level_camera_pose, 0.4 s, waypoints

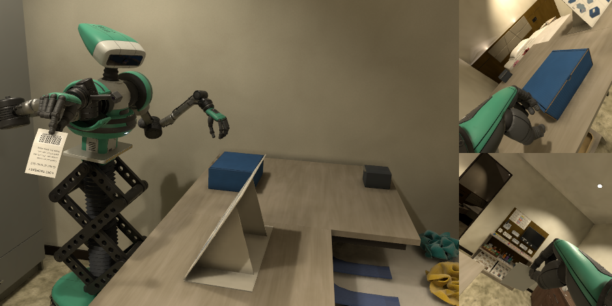R -424 248 1047, -13 73 -67, -14 -69 -71, 0, tips 15 42 123, 16 53 125, 6 45 63, -11 43 56, -22 41 51. L -45 492 2091, 8 100 -5, -79 10 60, 28, tips 15 -25 124, 21 -68 126, 4 -68 126, -13 -68 121, -27 -71 110. Base. Camera 1462, 1 27 96, 100 -3 0
R394562512487573433486431429000t500500500i500500500m500500500r500500500l500500500 L489623773508600495421510560028t500500500i500500500m500500500r500500500l500500500 B500500500

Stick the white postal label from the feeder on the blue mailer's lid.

R427569530504573432504432427000t501510496i502488495l501500500 L489623773508600495421510560035t500504500i500496500m500496500r500496500l500496500
